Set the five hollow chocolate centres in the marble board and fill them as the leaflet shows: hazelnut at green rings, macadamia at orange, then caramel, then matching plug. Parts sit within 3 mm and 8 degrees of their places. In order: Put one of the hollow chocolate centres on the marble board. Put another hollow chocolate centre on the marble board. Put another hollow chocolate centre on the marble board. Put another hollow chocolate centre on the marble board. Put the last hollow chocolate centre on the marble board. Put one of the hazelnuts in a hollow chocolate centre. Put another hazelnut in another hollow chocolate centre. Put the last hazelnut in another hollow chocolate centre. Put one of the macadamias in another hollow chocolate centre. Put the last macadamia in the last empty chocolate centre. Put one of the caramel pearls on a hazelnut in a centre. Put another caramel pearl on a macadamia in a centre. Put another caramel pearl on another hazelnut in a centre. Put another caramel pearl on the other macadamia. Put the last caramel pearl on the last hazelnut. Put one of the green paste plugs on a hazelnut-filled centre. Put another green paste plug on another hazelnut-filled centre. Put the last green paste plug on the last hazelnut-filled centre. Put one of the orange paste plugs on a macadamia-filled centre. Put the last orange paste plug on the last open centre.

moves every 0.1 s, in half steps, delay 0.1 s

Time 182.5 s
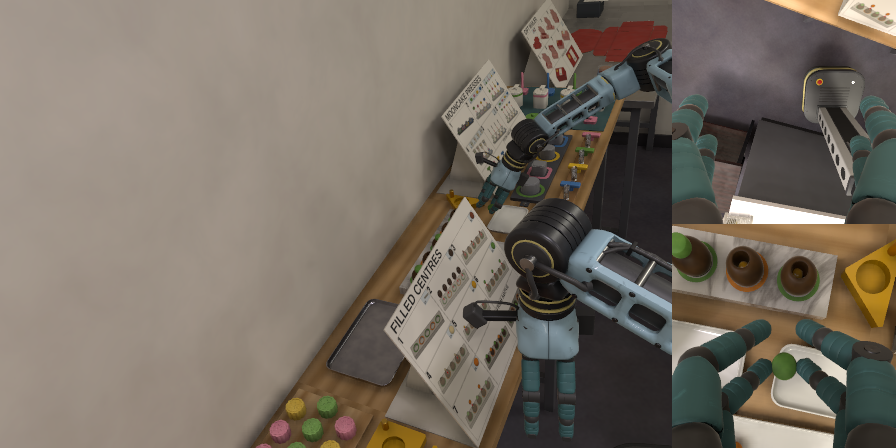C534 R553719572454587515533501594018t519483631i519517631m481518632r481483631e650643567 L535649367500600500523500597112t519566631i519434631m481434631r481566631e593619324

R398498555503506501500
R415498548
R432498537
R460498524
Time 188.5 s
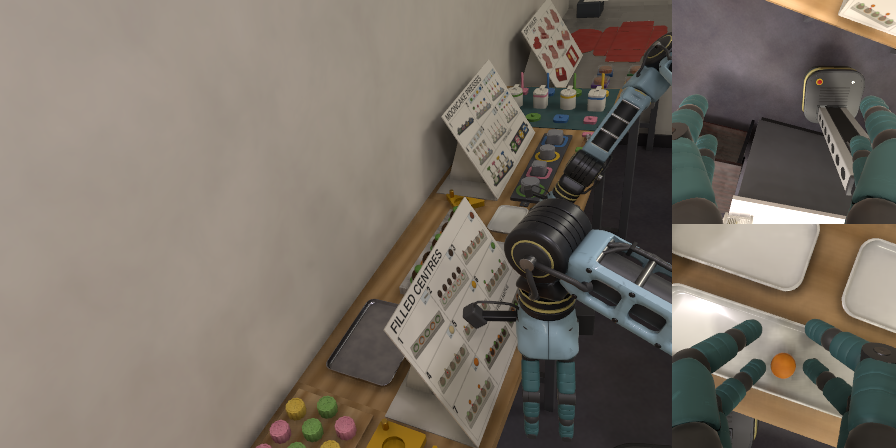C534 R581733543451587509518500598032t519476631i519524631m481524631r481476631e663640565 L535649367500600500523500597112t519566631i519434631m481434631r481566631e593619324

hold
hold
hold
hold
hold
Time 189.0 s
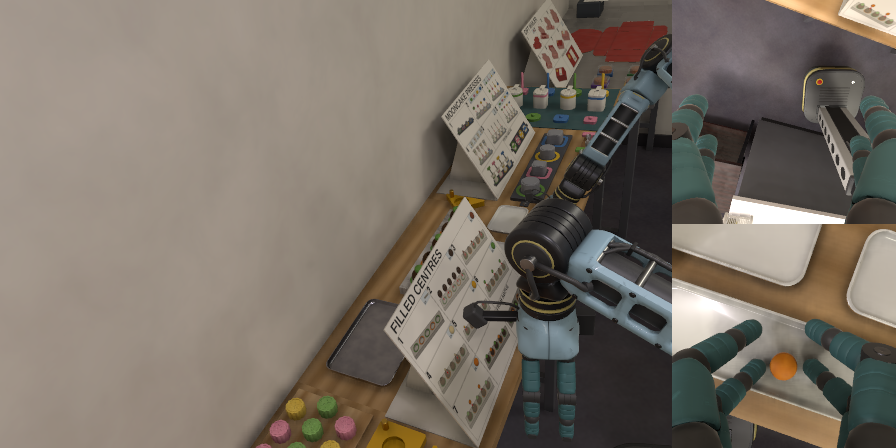C534 R581735543451587509518500598032t519476631i519524631m481524631r481476631e662640566 L535649367500600500523500597112t519566631i519434631m481434631r481566631e593619324

R499500498
hold
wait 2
Rt500505500i500495500m500495500r500505500
hold
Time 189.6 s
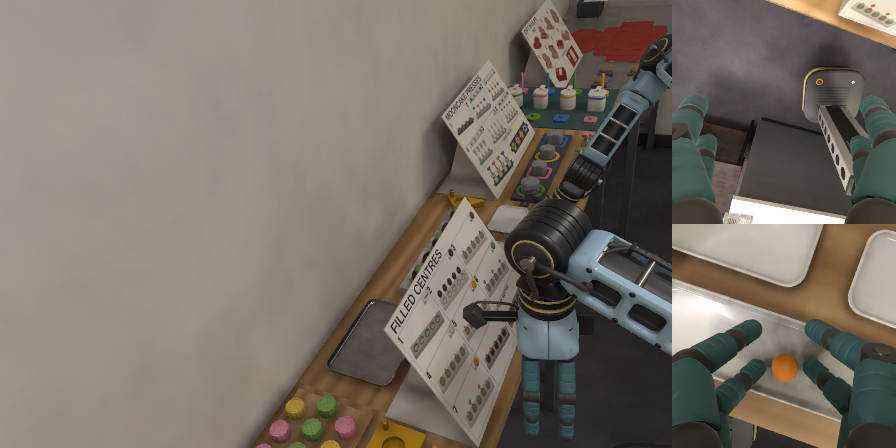C534 R581735543451587509518500598030t519477631i519523631m481523631r481477631e662641566 L535649367500600500523500597112t519566631i519434631m481434631r481566631e593619324

Rt500505500m500495500r500505500
Rt500501500
Rt500503499i500495499m500494499r500505499
Rt500503499m500495498
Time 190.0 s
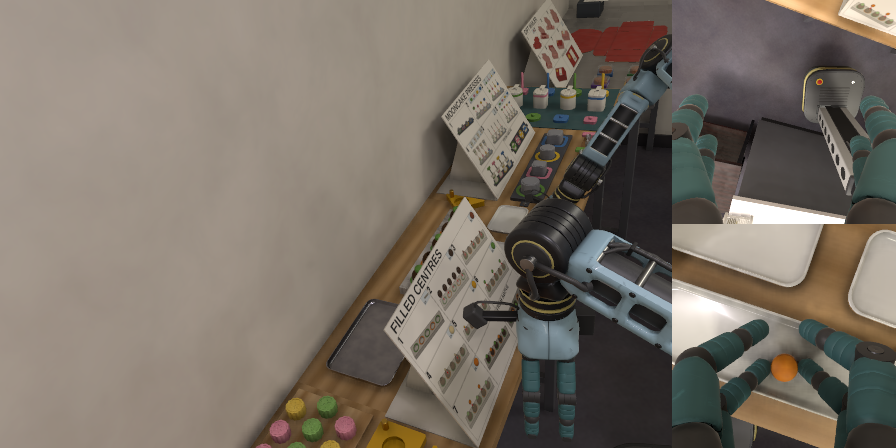C534 R581735543451587509518500598021t519481631i519518631m481519631r481481631e662641566 L535649367500600500523500597112t519566631i519434631m481434631r481566631e593619324

Rt500503499i500496499m500495498r500505498
hold
Rt500501500
hold
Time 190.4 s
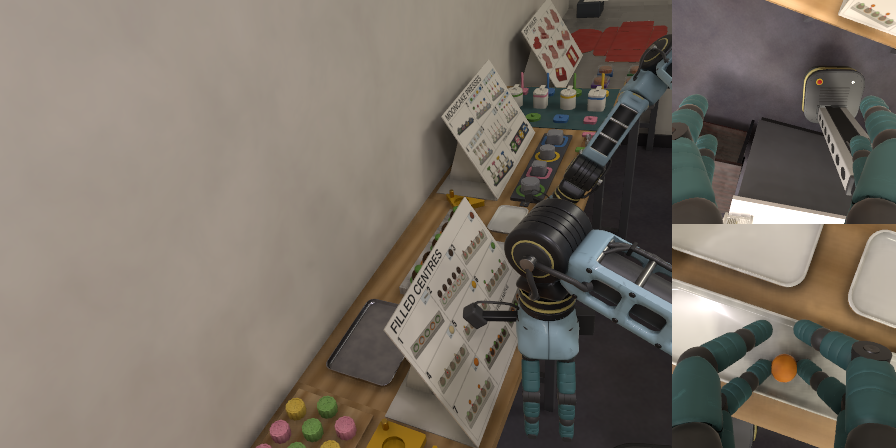C534 R581735543451587509518500598015t519484630i519515630m481518631r481483631e662641566 L535649367500600500523500597112t519566631i519434631m481434631r481566631e593619324

Rr500504499
Rm500496499
hold
R502488499
R502470499t500498501i500502501m500500501r500500501
R496446499
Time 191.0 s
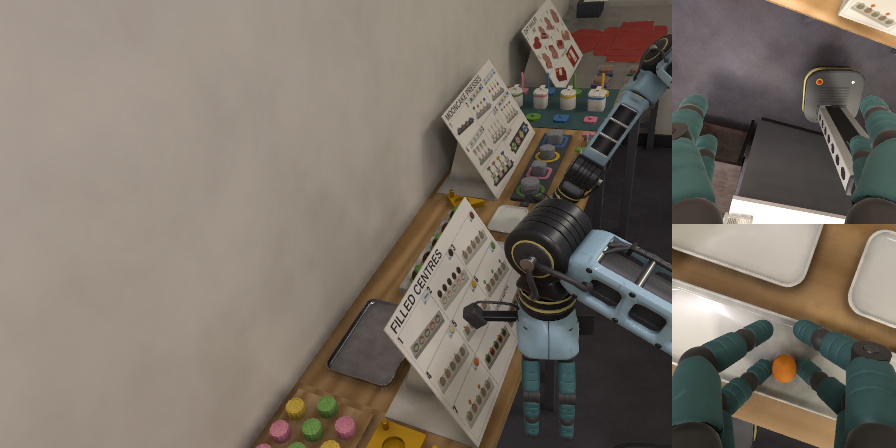C534 R581734543451587509518500598014t519484630i519515630m481517631r481483631e663640565 L535649367500600500523500597112t519566631i519434631m481434631r481566631e593619324

R483426499498498501500m500499501
R456422496498496501500
R424436494500494500500
R398456490501492502500
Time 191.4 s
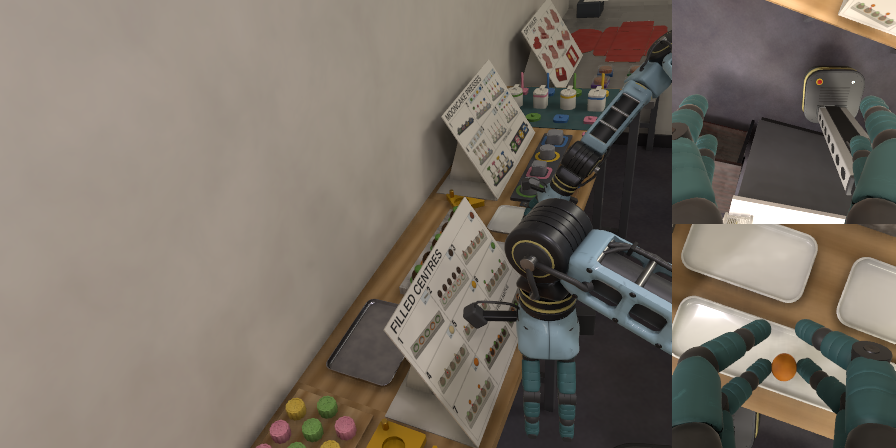C534 R577723543451587508517500599018t519483631i519516631m481518632r481482632e664638565 L536649367500600500523500597112t519566631i519434631m481434631r481566631e593619324

R381474491501492502500m500498499r500502499
R374486490501490502500e396536503
R374492490501490502500e389528497
R374494490501490502500m500498499r500502499
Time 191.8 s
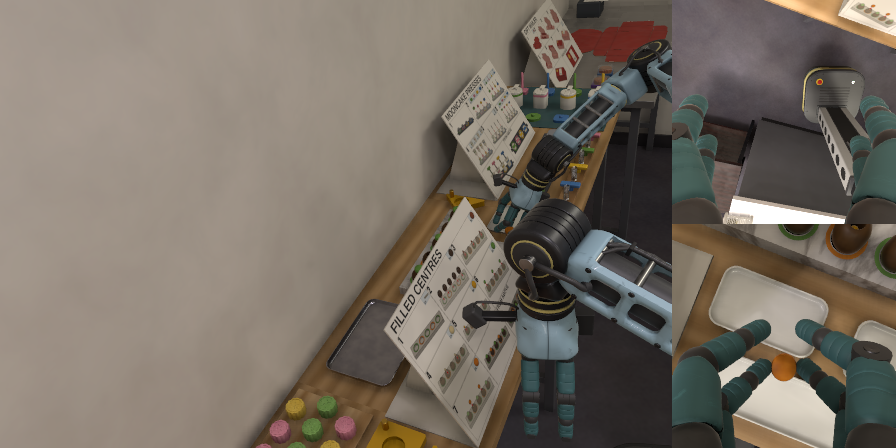C534 R557719542451587506512500599018t519483631i519516631m481518632r481482631e648644566 L535649367500600500523500597112t519566631i519434631m481434631r481566631e593619324

R374496490501490502500
R372496490501490502500r500503499
R372498490501490502500
R375498491501490502500
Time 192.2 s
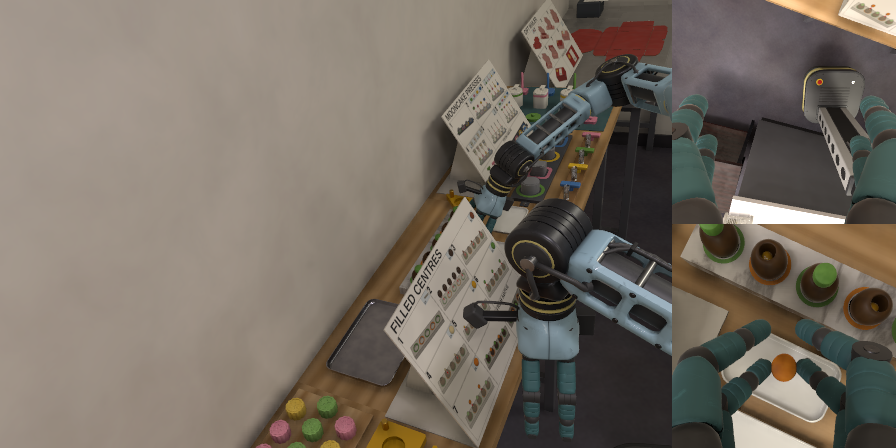C534 R536719540451587502506500600018t519483631i519516631m481518631r481482631e629648563 L535649367500600500523500597112t519566631i519434631m481434631r481566631e593619323

R380500490501492502500m500497499r500503500
R396498491501494502500
R413498493501496504500
R440498497
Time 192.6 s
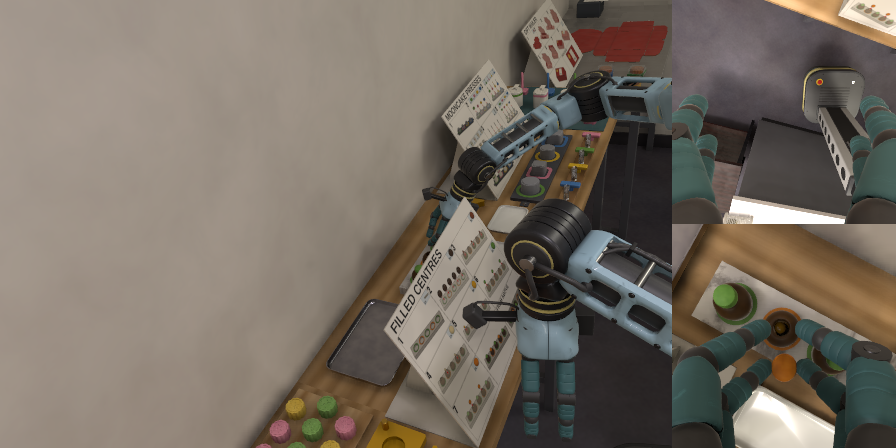C534 R516719538451587500501501600018t519483631i519516631m481518631r481482632e614651555 L535649367500600500523500597112t519566631i519434631m481434631r481566631e593619323

Rr500503499
hold
R498500501
Rr500503499
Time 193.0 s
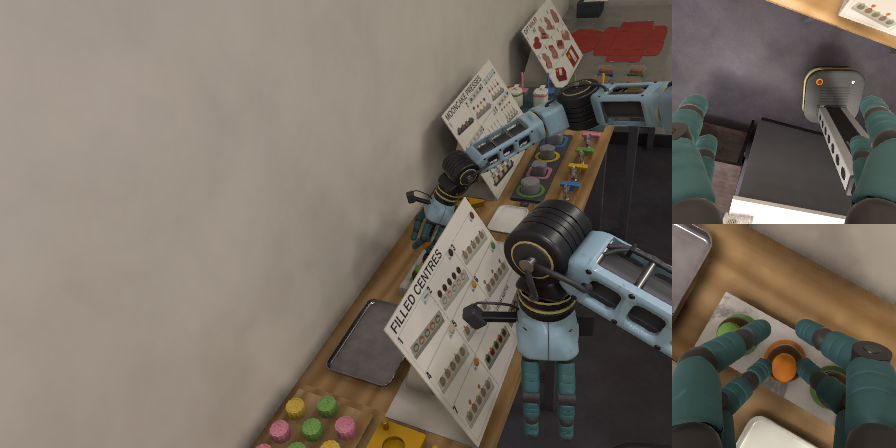C534 R510719538450587500500501600018t519483631i519516631m481518631r481483631e611651553 L535649367500600500523500597112t519566631i519434631m481434631r481566631e594619323

hold
hold
R507508502
R509518501
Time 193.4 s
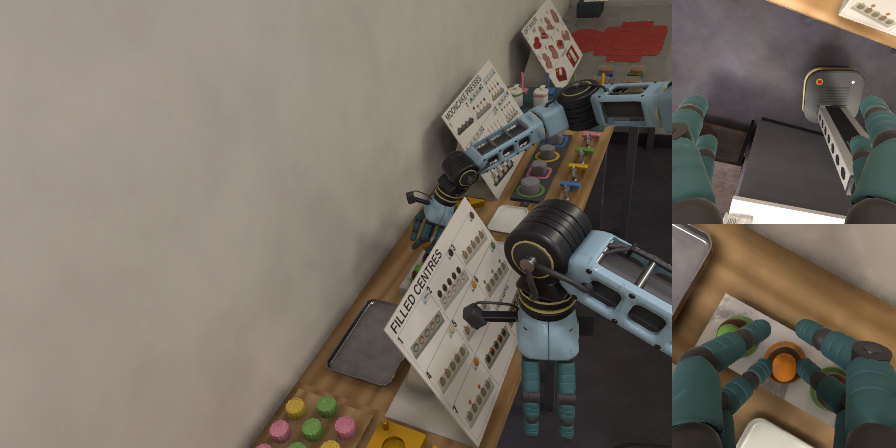C534 R510719538450586500501500600018t519483631i519516631m481518631r481483631e611652553 L535649367500600500523500597112t519566631i519434631m481434631r481566631e593619323

R511524501
R509524501m500496498r500503498
R506520500
R504516501
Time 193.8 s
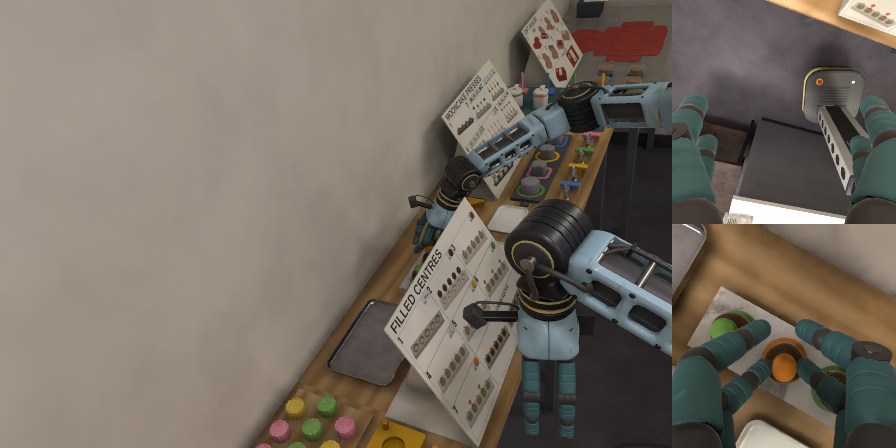C534 R511723538450586500501500600018t519483631i519516631m481517631r481483631e611653553 L535649367500600500523500597112t519566631i519434631m481434631r481566631e593619323

R503510501m500497499
hold
hold
Rm500497500r500504500
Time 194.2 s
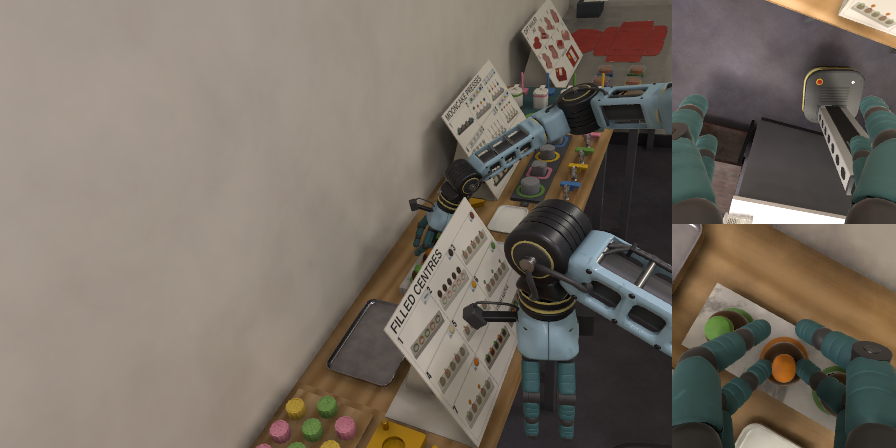C534 R511724538450586500501500600018t519483631i519516631m481517630r481483630e611654552 L535649367500600500523500597112t519566631i519434631m481434631r481566631e593619323

hold
hold
hold
Rt500498500i500503500m500499499r500501499
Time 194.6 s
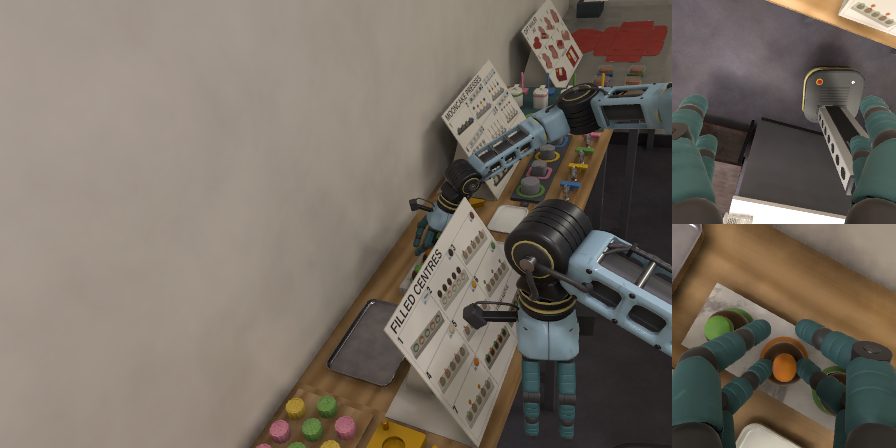C534 R511724538450586500501500600018t519483631i519516631m481517631r481483631e611654552 L535649367500600500523500597112t519566631i519434631m481434631r481566631e593619323

Rt500493500i500508500m500505499r500495499
Rm500506499r500494499
Ri500505500m500506500r500493500
Rr500496500
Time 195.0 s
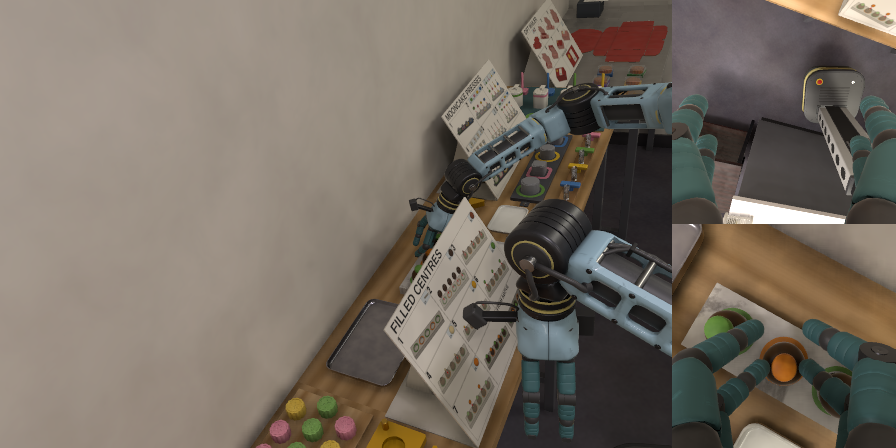C534 R511724538450586500501500600031t519476631i519523631m481522630r481478631e611654552 L535649367500600500523500597112t519566631i519434631m481434631r481566631e593619323

hold
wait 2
R509480501
R518464504500502500500
R547454516
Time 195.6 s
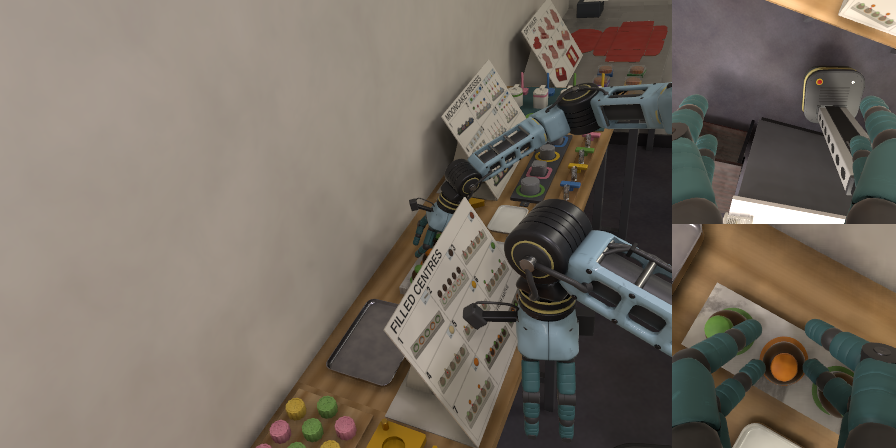C534 R512723538450586500501500600032t519476631i519524631m481524631r481476631e612653554 L535649367500600500523500597112t519566631i519434631m481434631r481566631e593619323

R580460524499504498500
R608472533499504498500
R625482538499506498500
R632492542499508498500
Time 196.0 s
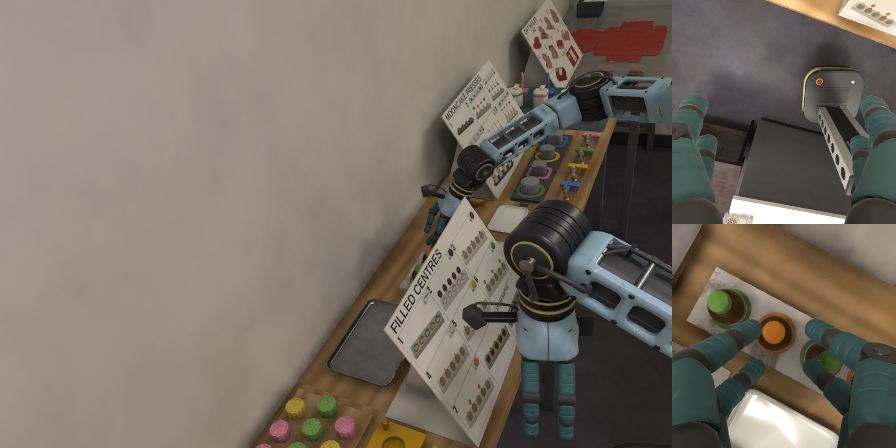C534 R524717542450586501503500600032t519476631i519524631m481524631r481476631e626648562 L535649367500600500523500597112t519566631i519434631m481434631r481566631e593619323

R634496541499508498500
R634500541499508498500
R634500541499508498500
R634502541499508498500
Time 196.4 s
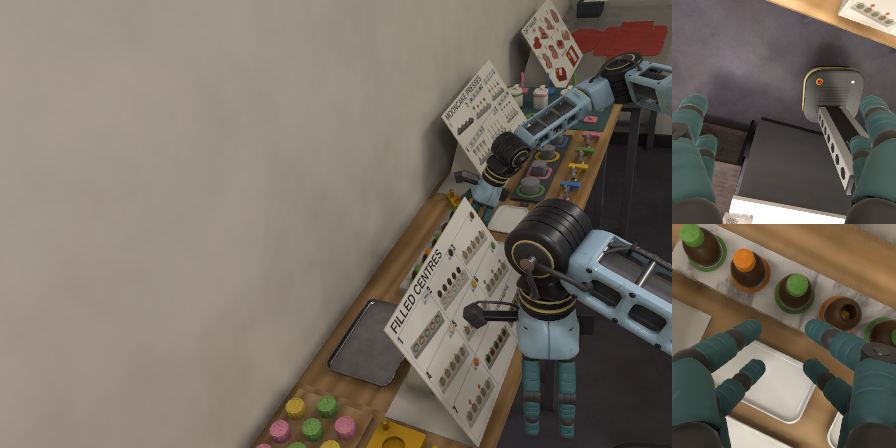C534 R546716549450586504508500600032t519476631i519524631m481524631r481476631e647644566 L535649367500600500523500597112t519566631i519434631m481434631r481566631e593619324

R634500541499510498500
R634500541499510498500
R634500541499508498500e617456478
R634504541499508498500e618456467
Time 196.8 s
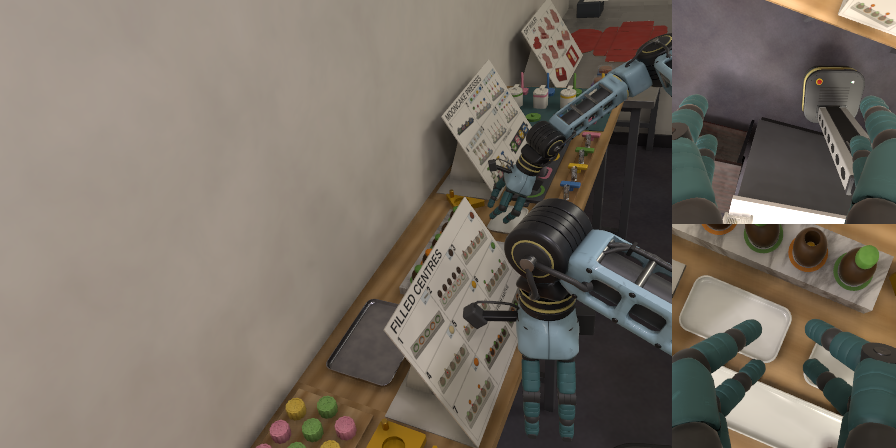C534 R568716556450586507513500599032t519476631i519524631m481524631r481476631e666637565 L535649367500600500523500597112t519566631i519434631m481434631r481566631e593619324

R632508542499508498500
R627522538
R613534536499506498500
R582550525
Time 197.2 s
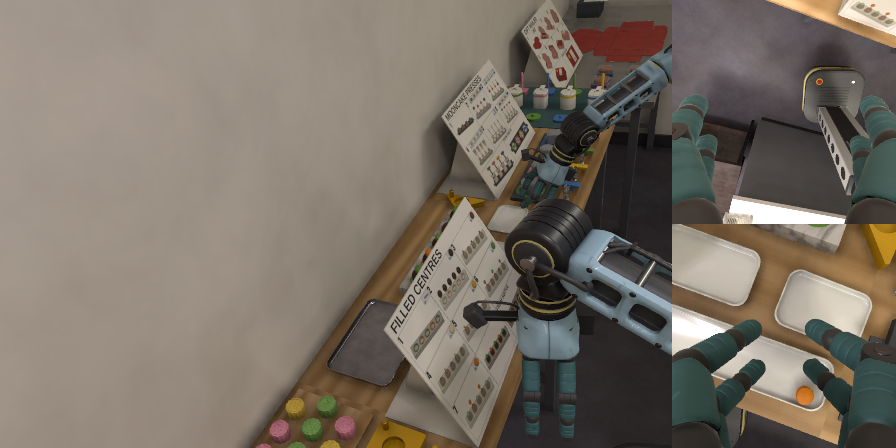C534 R589718563451587509517500599032t519476631i519524631m481524631r481476631e682630558 L535649367500600500523500597112t519566631i519434631m481434631r481566631e593619324

R549554515
R523542505
hold
hold
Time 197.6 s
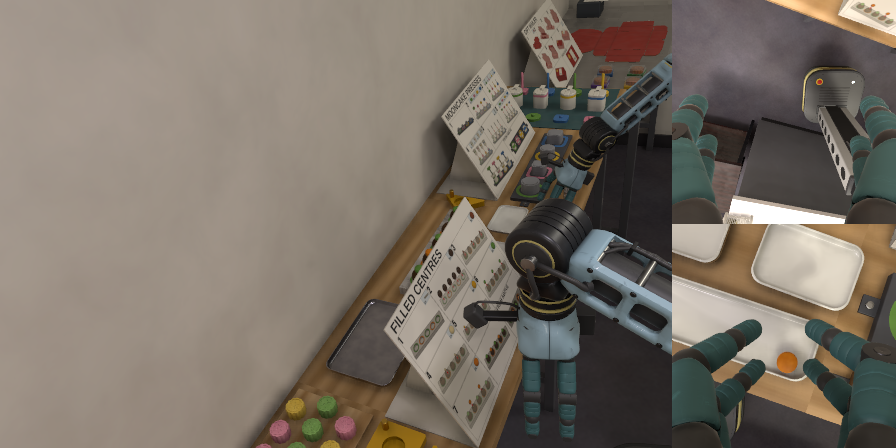C534 R597726565451587509518500598032t519476631i519524631m481524631r481476631e683630558 L535649367500600500523500597112t519566631i519434631m481434631r481566631e593619324

hold
hold
R502514499501492502500
R500528500501484502500
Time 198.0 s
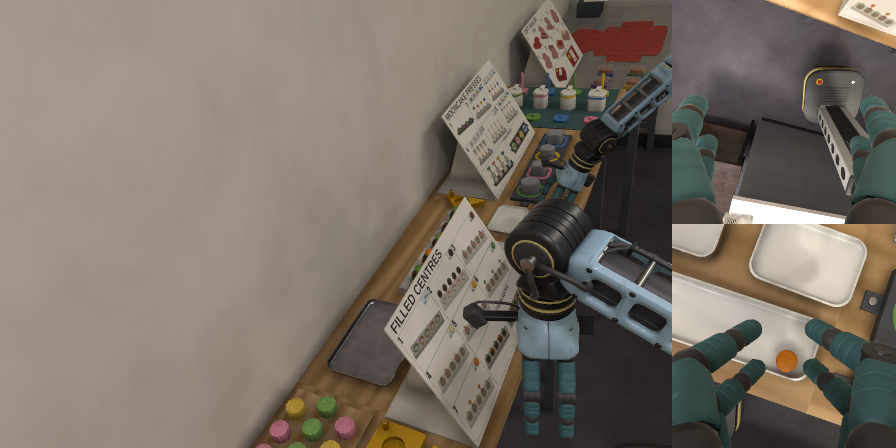C534 R597726565451587509518500598032t519476631i519524631m481524631r481476631e683630558 L535649367500600500523500597112t519566631i519434631m481434631r481566631e593619324

R500538500501484502500
R502536499
R504532499
R504524499500498500500
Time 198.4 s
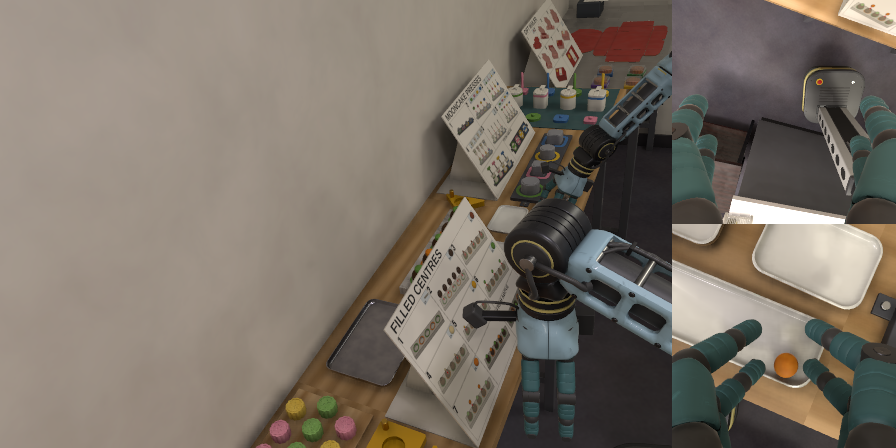C534 R597732565450587506510500599032t519476631i519524631m481524631r481476631e679632560 L535649367500600500523500597112t519566631i519434631m481434631r481566631e593619324

hold
R502506499
hold
hold
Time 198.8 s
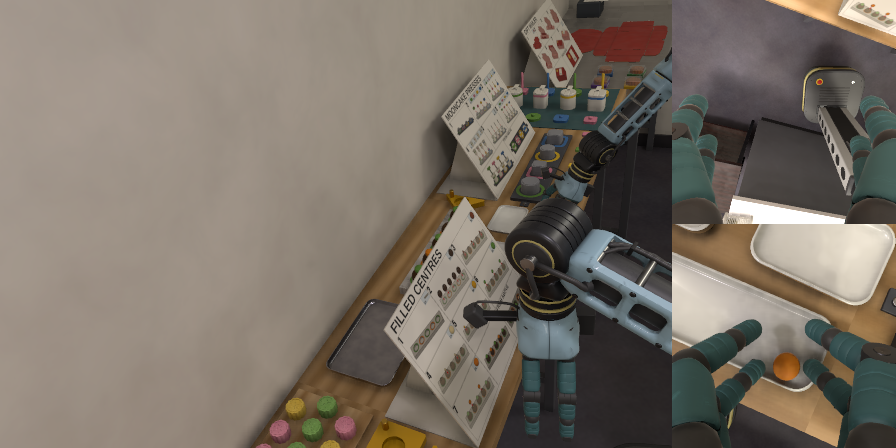C534 R597735565450587505510500600032t519476631i519524631m481524631r481476631e678632561 L535649367500600500523500597112t519566631i519434631m481434631r481566631e593619324

Rt500505500i500495500m500496500r500504500
hold
Rt500505500m500496500
Rt500504500i500496500m500496500r500504500
Rt500502500m500498500r500502500
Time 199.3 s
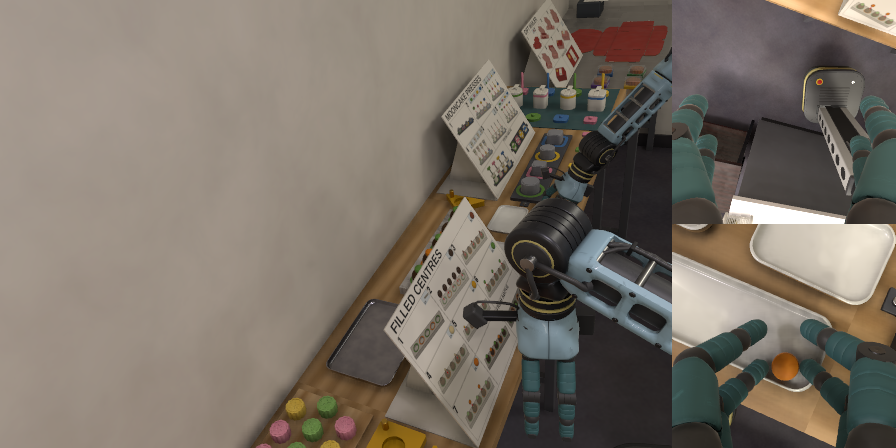C534 R597735565450587505510500600022t519481631i519519631m481520631r481480631e678632561 L535649367500600500523500597112t519566631i519434631m481434631r481566631e593619324

Rt500503499i500495499m500495499r500505499
Rt500501500i500499500m500499500r500501500
Rt500503499i500496499m500496499r500504499
Rm500496499
